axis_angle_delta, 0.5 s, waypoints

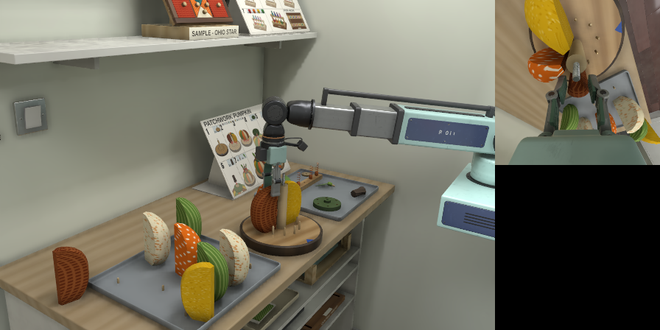R 583 350 161, 0 0 -100, -86 52 0, 37. Base. Camera -81 1462 661, 53 -79 -32, -82 -56 2

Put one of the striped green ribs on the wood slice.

position: 2.5 2.3 3.5; rotation: 0.00 0.00 1.00 10.5; gripper: 5.4
base: 0.0 0.0 0.0
